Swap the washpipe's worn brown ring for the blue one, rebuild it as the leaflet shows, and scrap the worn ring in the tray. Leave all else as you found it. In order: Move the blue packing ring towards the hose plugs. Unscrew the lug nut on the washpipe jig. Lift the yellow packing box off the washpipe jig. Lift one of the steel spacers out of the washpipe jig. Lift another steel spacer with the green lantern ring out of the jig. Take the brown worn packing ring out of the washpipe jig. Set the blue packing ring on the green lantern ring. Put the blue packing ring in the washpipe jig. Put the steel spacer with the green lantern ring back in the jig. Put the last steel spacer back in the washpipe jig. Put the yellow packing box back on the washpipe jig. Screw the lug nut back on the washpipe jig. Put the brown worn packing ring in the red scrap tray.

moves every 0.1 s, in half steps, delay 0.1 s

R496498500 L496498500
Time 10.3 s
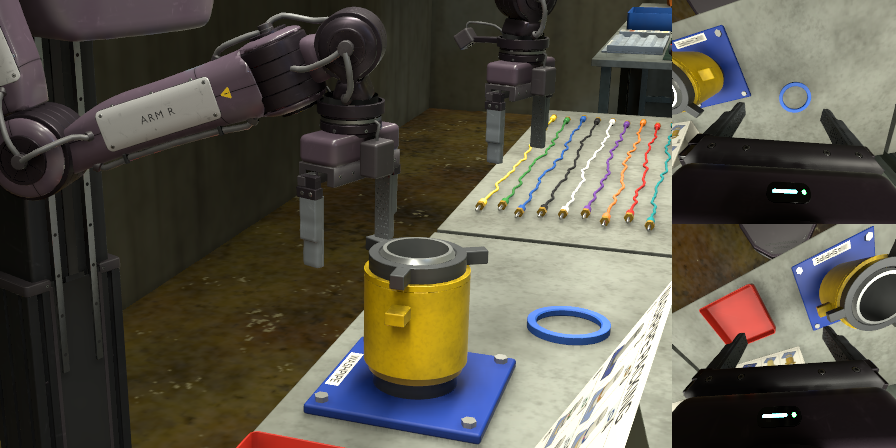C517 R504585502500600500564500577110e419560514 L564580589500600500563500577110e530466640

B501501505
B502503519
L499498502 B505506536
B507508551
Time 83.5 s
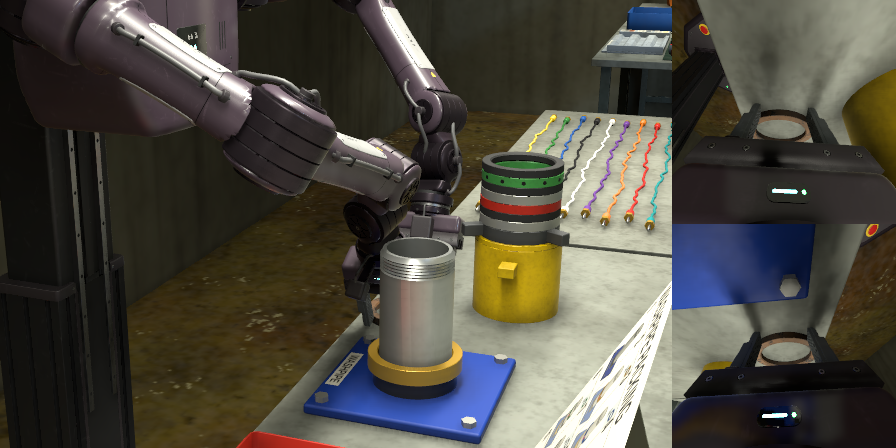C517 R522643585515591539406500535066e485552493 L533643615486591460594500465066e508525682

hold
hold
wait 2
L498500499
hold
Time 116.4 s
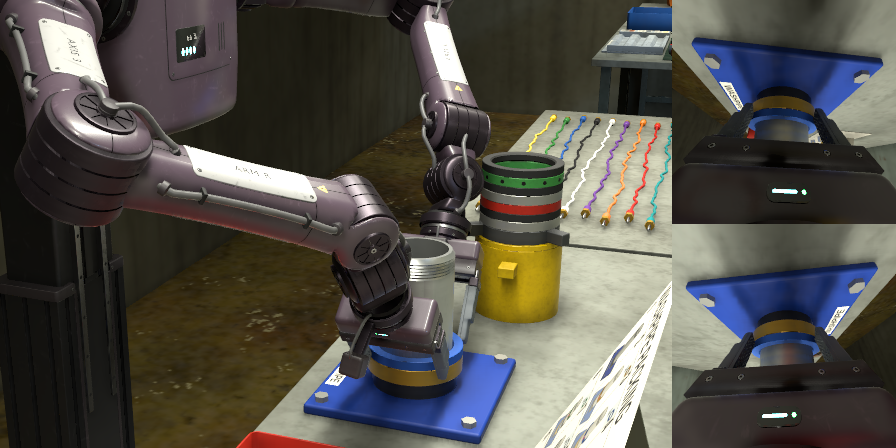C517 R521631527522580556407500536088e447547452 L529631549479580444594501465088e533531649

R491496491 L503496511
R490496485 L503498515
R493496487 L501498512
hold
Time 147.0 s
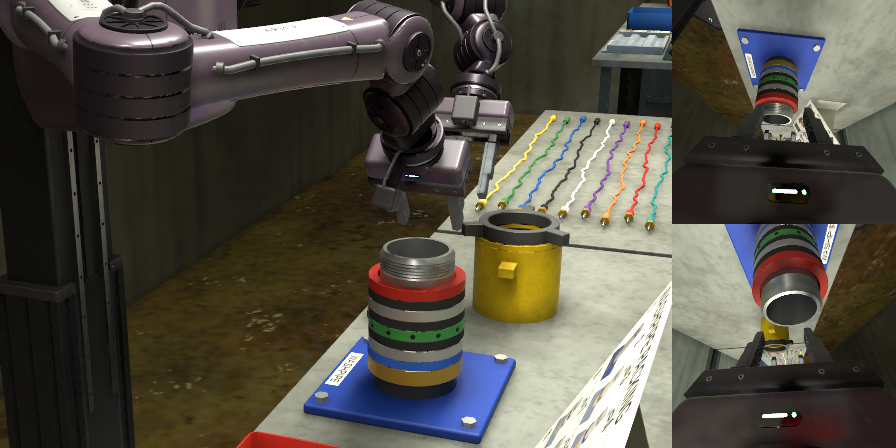C517 R531588541521580557406500535056e458530451 L542588571479579443594500465056e519515673

R547496577e577498556 L552496591503500499500e481492519
R546496576498500499500e575494564 L553498589
R547496574e568494568 L553496587504500497500
R548494575498502499500 L553496589
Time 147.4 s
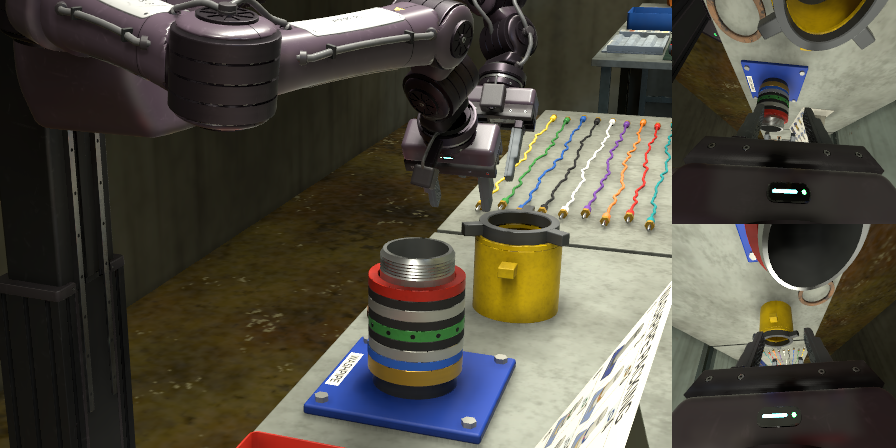C517 R542588559520581556406500534056e475530464 L554588591479580444594500465056e512514679

R548494575 L553496587503500499500
R546496576498500499500 L553496587
R545498573 L550496585503500499500
R544500571 L548500580
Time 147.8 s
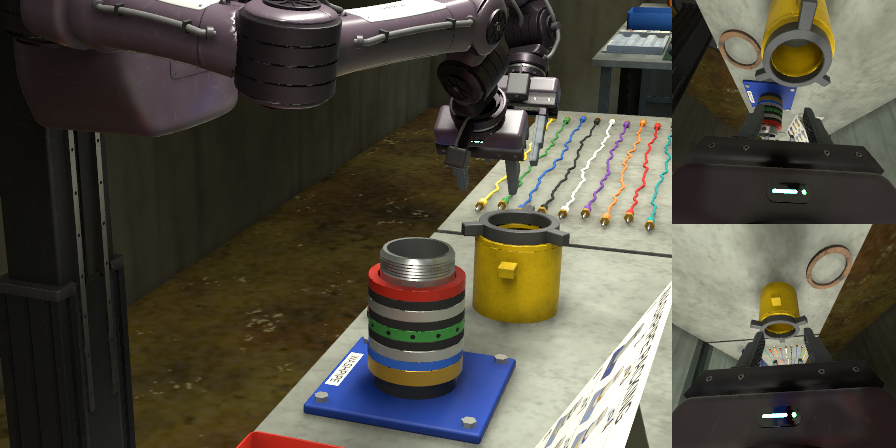C517 R554587576520581555406500535056e488529480 L567587611480581445594500465056e512514679

R537512558498500499500 L541514567503500499500
R529526544 L531528553
R518546530500502500500 L518548534503500499500
R508558515 L510558519e525508479
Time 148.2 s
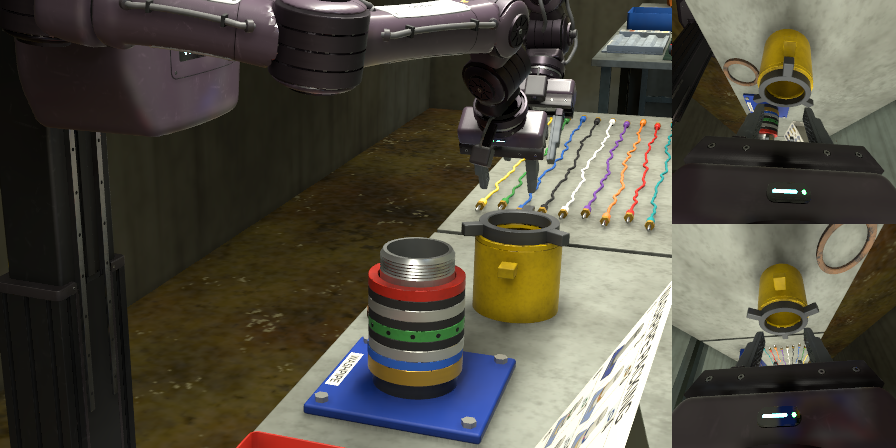C517 R562592588520582554406500535056e495528497 L576591625480581445594500465056e516513675

R502552505 L503554508
R498538499 L499538502
R496518498 L494518499
R494506499 L496502498
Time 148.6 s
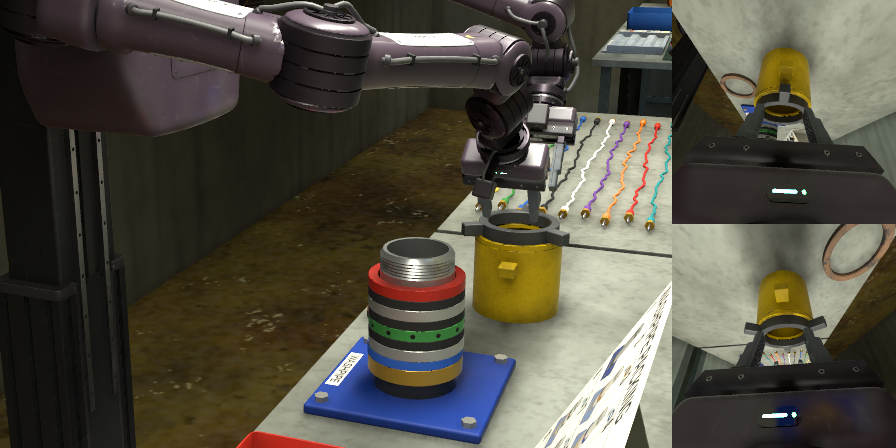C517 R563602590520582554406500535056e495534501 L577602627480582446594500465056e519515673

L496498498
R496498498
hold
hold
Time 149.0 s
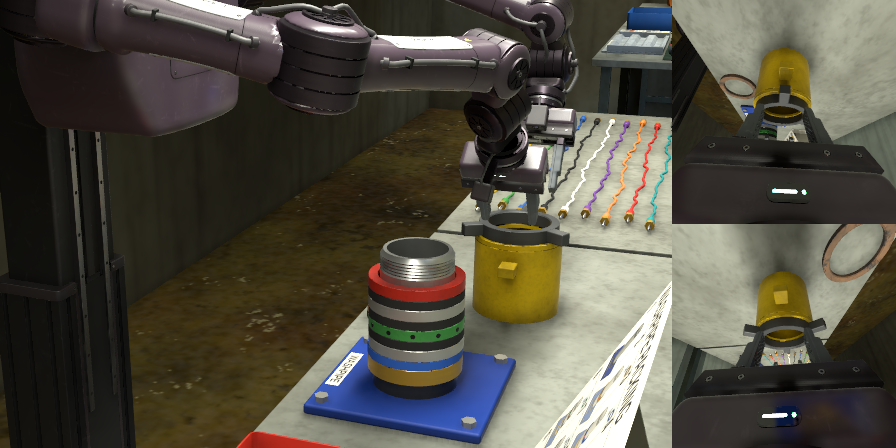C517 R563603590520582554406500535056e494534501 L577602627480582446594500465056e519516673

hold
R495496497 L495498497
hold
R497498496
hold
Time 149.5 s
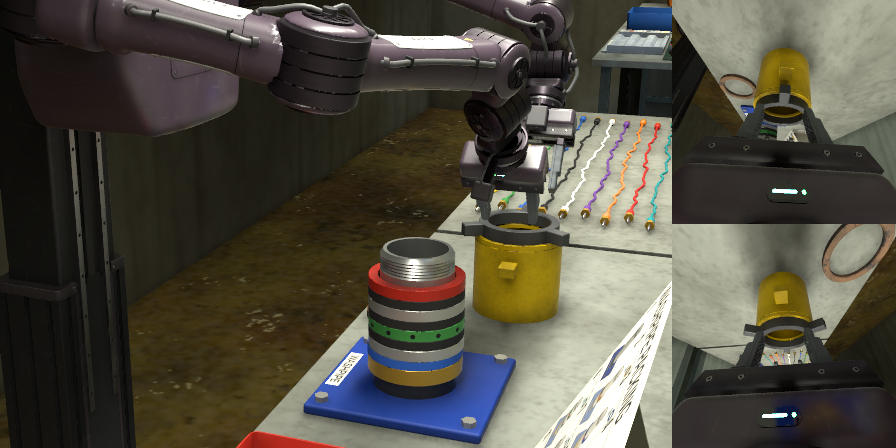C517 R563602590520582554406500535056e494534501 L577602627480582446594500465056e519516673

hold
hold
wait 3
R496518500 L495516497
R497540501 L496538495
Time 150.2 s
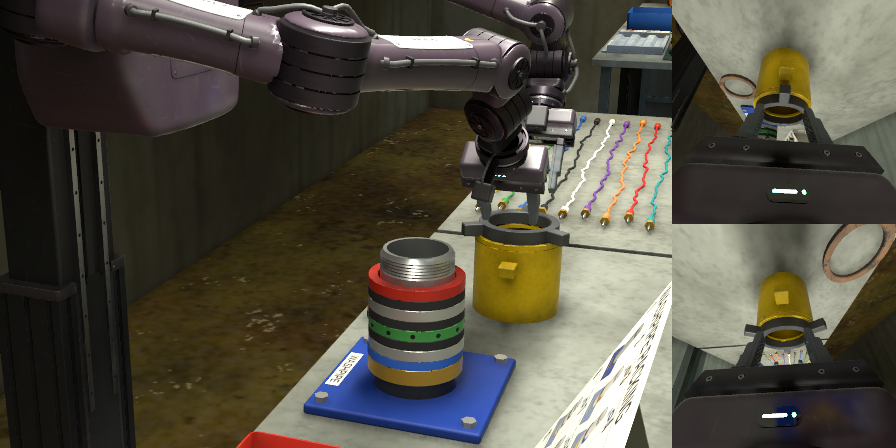C517 R563602589520582554406500535056e494534501 L577602627480582446594500465056e519516673

R497556501e500518521 L497556496
R497564501 L497564496
R498564499 L496566498
R496560500 L496560498501500498500
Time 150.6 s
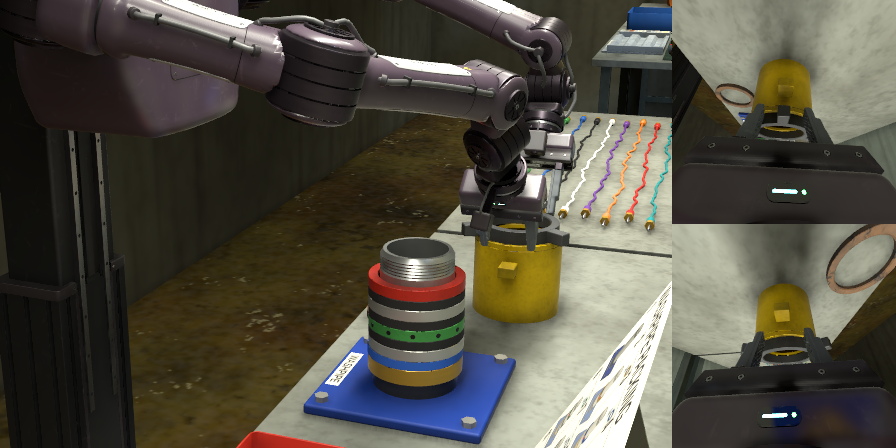C517 R563614590520582554406500535056e494539504 L577614626480582446594500465056e521520670

R495550497 L496548500
R495536497 L496534500
R496518500 L496518498
hold
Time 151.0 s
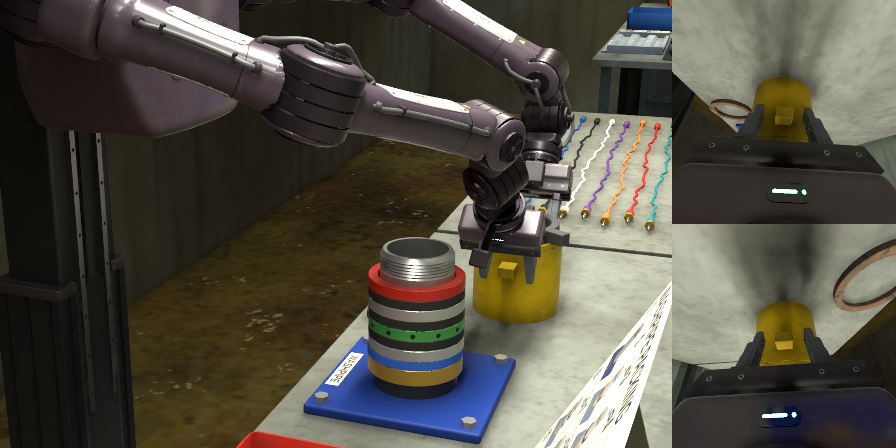C517 R563626590520582554406500535056e493544507 L577626626480582446594500465056e523525667

hold
R497498496500500500460 L496496500500500500460
R497498496500500500460 L496496498500500500460
R496496498500500500460 L496498498500500500460
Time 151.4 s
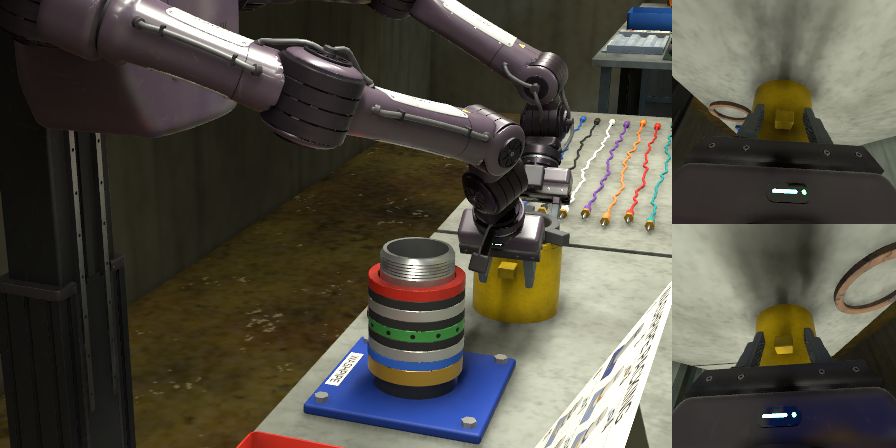C517 R563627590520582554406500535056e493544508 L577626626480582446594500465056e523526667

hold
R496498498500500500460
R496498498500500500468 L496498500500500500460
L496498500500500500467
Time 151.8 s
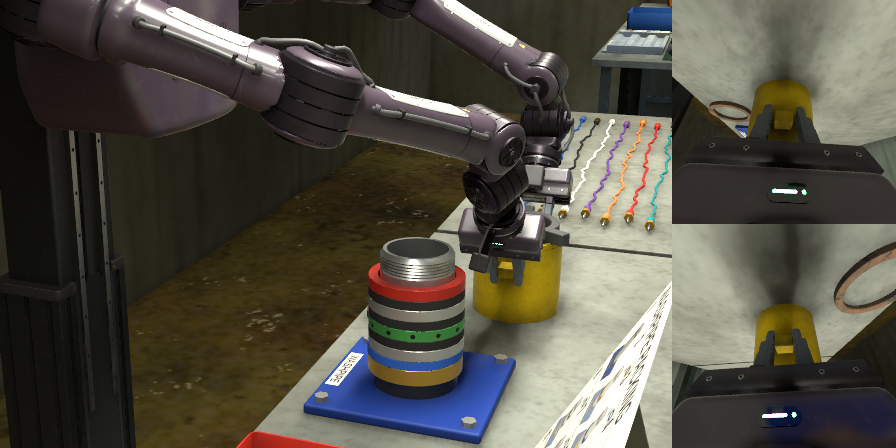C517 R563626590520582554406500535024e493544508 L577626626480582446594500465026e523526667

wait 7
R494498499
hold
hold
R494478499 L496478498
R494456499 L496454498
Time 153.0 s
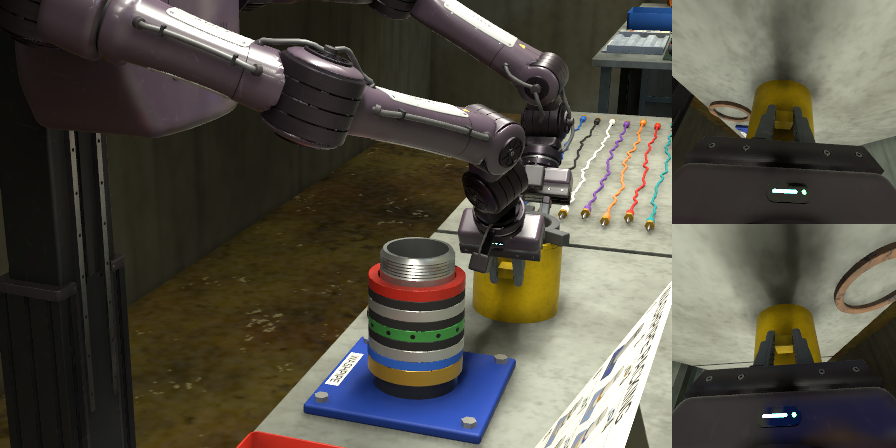C517 R563626590520582553407500536024e493544508 L576626626480582446594500465024e523526667

R496420500 L498420499501500498500
R493398496 L497396496e493456512
R488388489 L492386494e490458511
R486394484 L490392488e491466509
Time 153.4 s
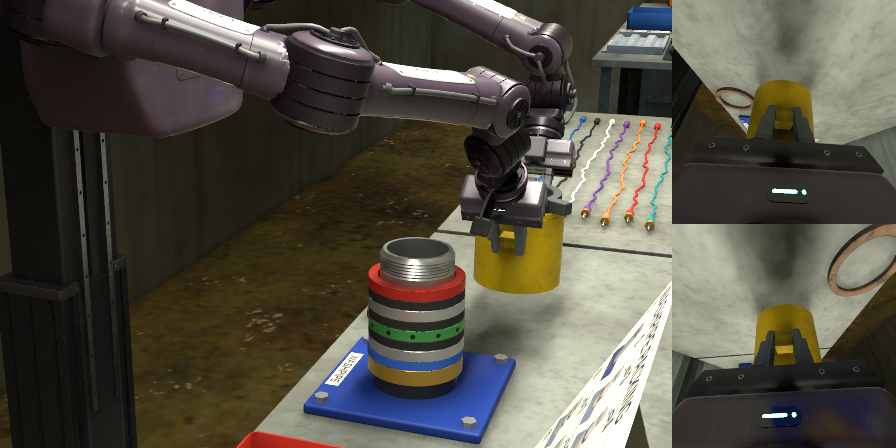C517 R563612590520582553407500536024e494539503 L576612627479582447593500464024e520520671

R484408475 L486406479e489476508
R476418465 L481416467e489482508
R467420446 L470420450e486486509
R456424434e479470432 L459422436e485488510
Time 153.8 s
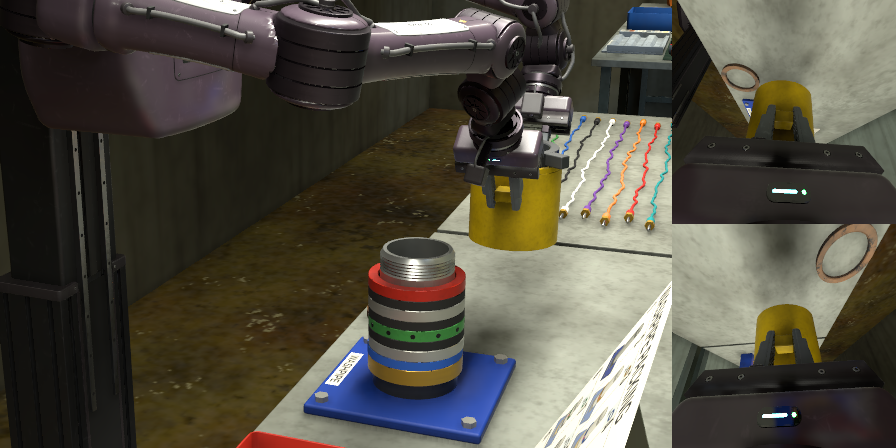C517 R559595585520583553407500536024e493532495 L573595621480582447593500464024e515514676

R447428425e471474426 L451426426e489492508
R445430419503498499500e464478427 L448428423e494490503
R445436419e459478428 L446432422
R445440419e452478429 L449436421
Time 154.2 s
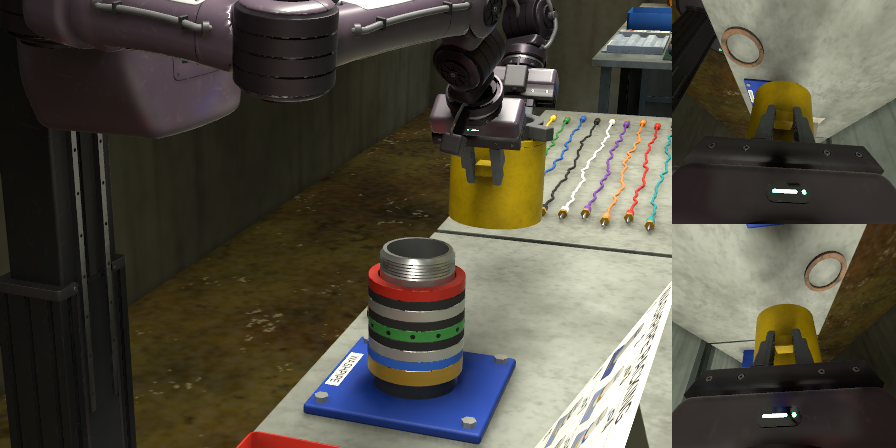C517 R549582568520583553406500535024e486527477 L562582605480583447594500465024e511513680

R446444417e447484433 L449440421
R446450415e442488438 L448446418
R442458413e435490439 L445454416
R441466410e425490440 L442462413498500499500
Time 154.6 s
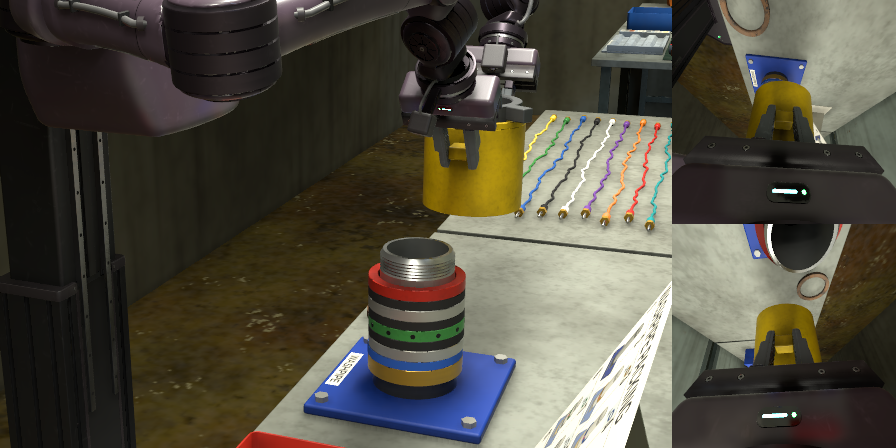C517 R538573551520582553406500535024e474523462 L551573587480583447594500465024e511511679

R439474409e423494445 L442470413
R441480410e417494452 L444476414
R445488416e420494460 L445482419
R452492425500498500500e427494471 L452486427
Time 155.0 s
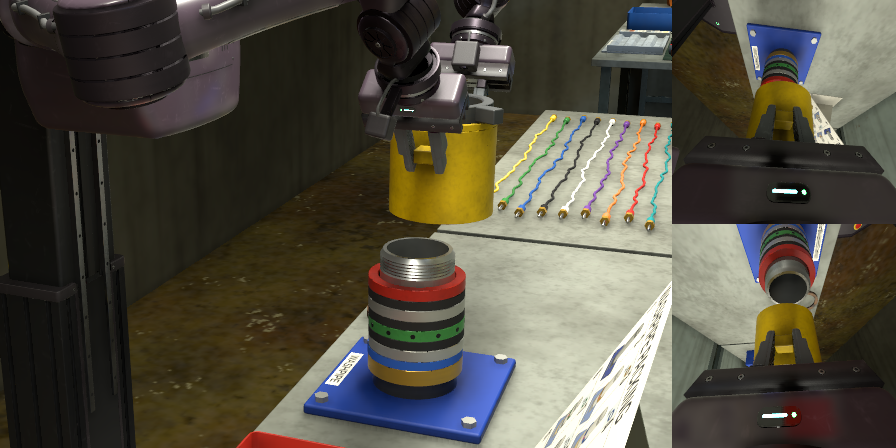C517 R526570531520582554406500535024e456522449 L539571568480583448594501466024e517509674

R463502442e444498482 L464498445
R471518460500500500500e459504487 L474512464496502500500e521508473
R483536480e476510494 L486530484e513518484
R490546493e492516498 L494540494
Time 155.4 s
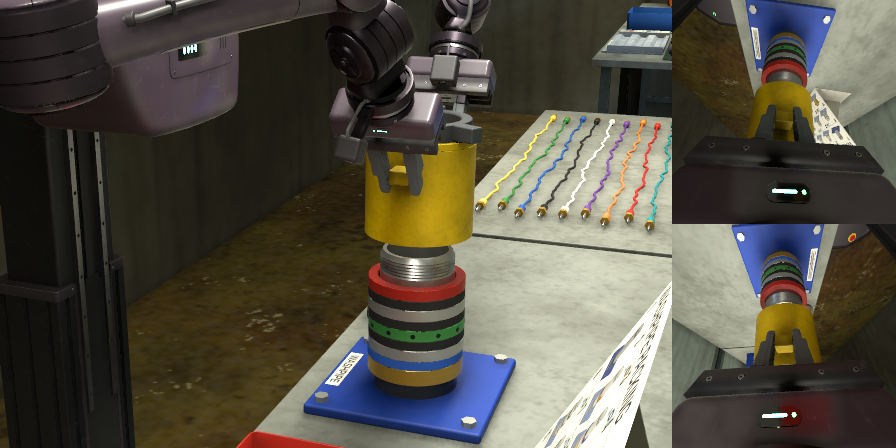C517 R519574520519582554406500534024e443522444 L532575557481583447594501466024e523508667

R496538498 L500534500
R496530500 L499524502
R494512499 L497504501
L497490501
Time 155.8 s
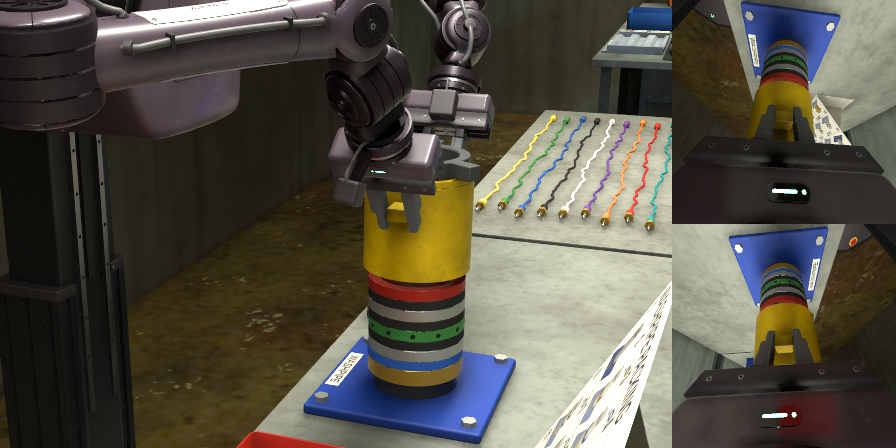C517 R519584520519582554406499534024e441526444 L532585557480583447594501466024e525512665

hold
R496490498
hold
hold
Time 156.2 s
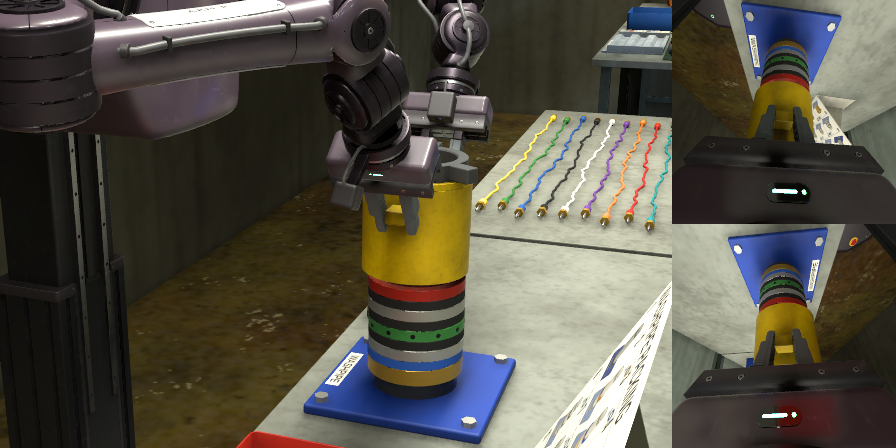C517 R518584520519582554406500534024e441526444 L531585557480583447594501466024e525512665

hold
hold
hold
R496494498 L499486502
R496498498 L499488502
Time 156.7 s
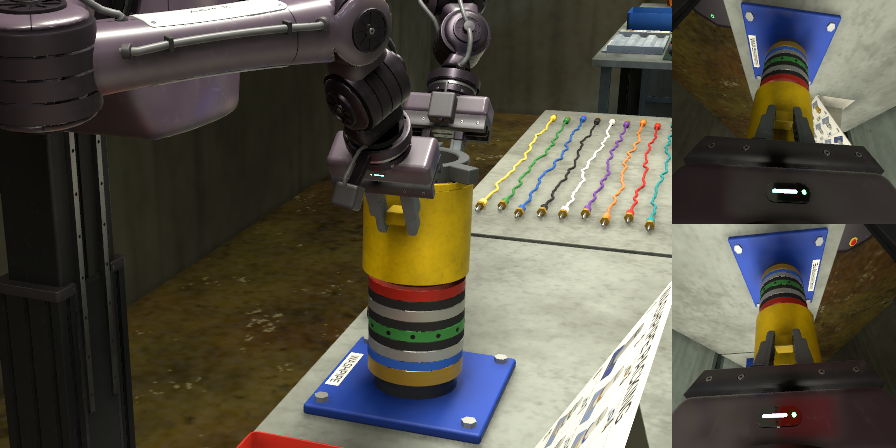C517 R518584520519582554406500534024e441526444 L532585557480583447594501466024e525512665

R496502498 L502492501
R497504496 L502494501
R497506496 L500494500
R496506498 L499496502
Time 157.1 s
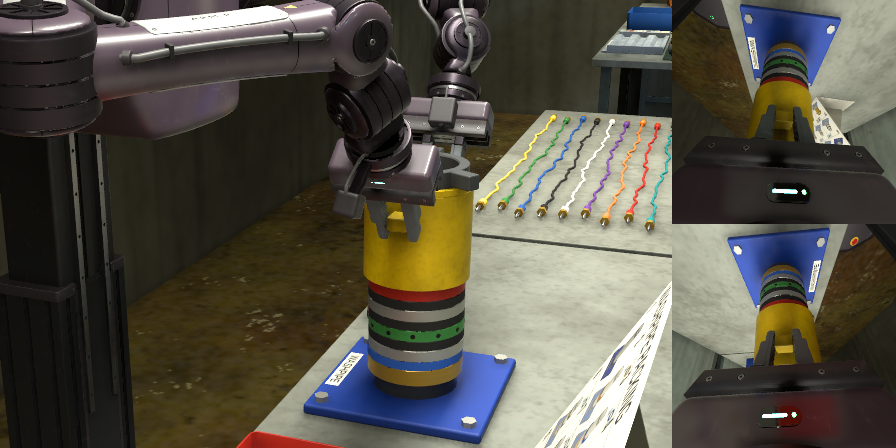C517 R519586520519582554406500534024e441527444 L532587557480583447594501466024e525513665

R495506497 L497496501
R495504497 L497496501
R495500497
hold
